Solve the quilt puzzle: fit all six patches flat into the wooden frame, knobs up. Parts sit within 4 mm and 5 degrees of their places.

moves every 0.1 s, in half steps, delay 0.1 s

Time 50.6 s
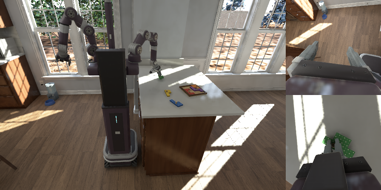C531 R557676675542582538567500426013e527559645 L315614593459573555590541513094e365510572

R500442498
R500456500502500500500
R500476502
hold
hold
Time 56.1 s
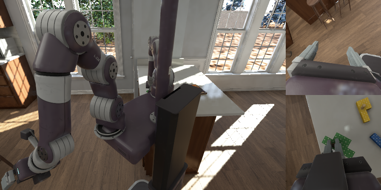C531 R523663549503582557600500495013e525547501 L410614319433573510555540574094e461510340

B473467515
B468461518
B463457521
B460453523
B458449524
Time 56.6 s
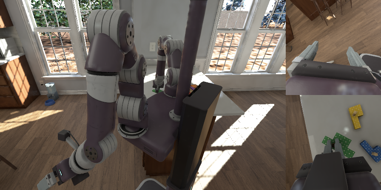C531 R538663553499582557600500501013e542547506 L440614317432573506550540577094e488510341

B457447525
B456446526
B456447525
B457448524
B459451523
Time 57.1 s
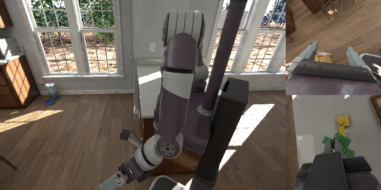C531 R559663562494582557599500511013e567547515 L484614318431573499542540581094e529510346

B462455522
B466459520
B470463517
B475471514
B480477511
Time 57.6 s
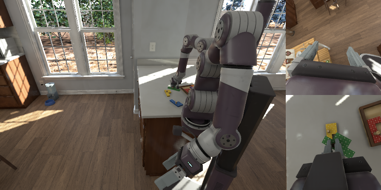C531 R577663571489582556598501518013e588547524 L520613321431573494536541584094e563510353

B486484508
B493491504
hold
hold
hold
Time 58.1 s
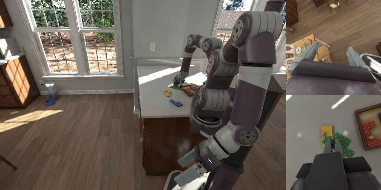C531 R582663574488582556598501521013e594547528 L532614323432573492534541585094e574510355

hold
hold
hold
hold
hold
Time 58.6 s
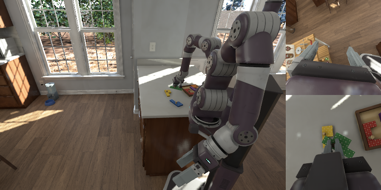C531 R582663574488582556598500521013e594547528 L531614323432573492534540585094e574510355

hold
R516496502500494500500
R538494505500488500500
R561494508500480500500
R579494512500474500500
